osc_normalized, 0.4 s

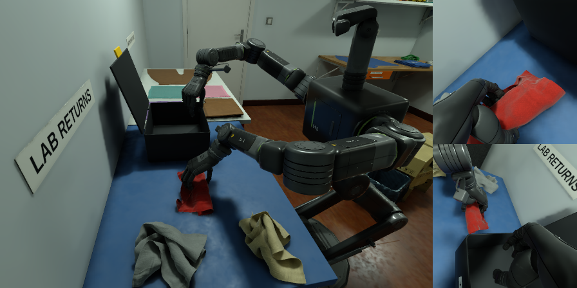R 545 -218 194, -1 0 -100, 64 77 0, 24, tips 15 20 124, 15 74 125, 6 44 74, -10 40 66, -21 39 60. L 564 15 20, 0 1 -100, -100 0 0, 53, tips 16 -13 125, 21 -82 125, 4 -81 126, -12 -80 122, -28 -77 109. Base. Camera 643 629 577, -19 -82 -53, -98 19 5

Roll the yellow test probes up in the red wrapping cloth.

[0.000, 0.000, 0.000, 0.000, 0.000, 0.000, 0.49, 0.000, 0.000, 0.000, 0.000, 0.000, 0.000, 0.000, 0.000, 0.000, 0.000, 0.000, 0.000, 0.000, 0.000, 0.000, 0.030, -0.001, 0.064, -0.006, 0.125, 0.011, 0.21, 0.000, 0.000, 0.000, 0.000, 0.000, 0.000, 0.000, 0.000, 0.000, 0.000, 0.000, 0.000, 0.000, 0.000, 0.000, 0.000, 0.000, 0.000]
